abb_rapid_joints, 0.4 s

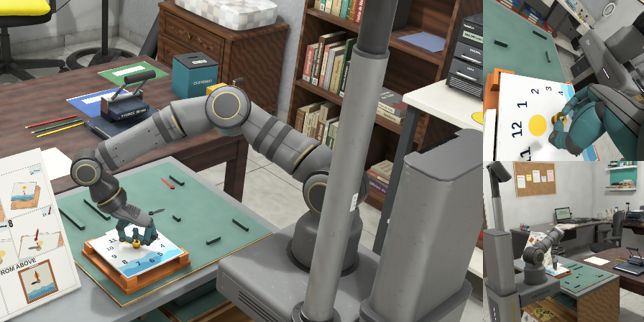R joints -11 66 43 72 -35 95 -164, 390 222 50, 0 0 -100, -75 -66 0, 7, tips 15 25 90, 15 51 91, 5 38 54. Torso joints 532. Base. Camera -593 960 974, 60 -63 -49, -68 -73 10
MoveAbsJ [-11.3,66.1,43.0,71.7,-35.5,94.8,-164.1], vmax, fine, tool0;
g_MoveTo 6.7;
Set_thumb [15.0,25.1,90.2];
Set_index [15.0,51.3,91.3];
Set_middle [5.2,37.5,53.9];
Set_torso [532.1];
Set_base [0.0,0.0,0.0];

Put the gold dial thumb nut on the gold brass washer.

MoveAbsJ [-11.4,66.5,42.7,71.6,-35.6,94.4,-164.1], vmax, fine, tool0;
g_MoveTo 0.0;
Set_thumb [15.3,28.4,88.9];
Set_index [15.9,48.3,90.3];
Set_middle [5.2,37.6,53.8];
Set_base [0.1,0.0,0.0];
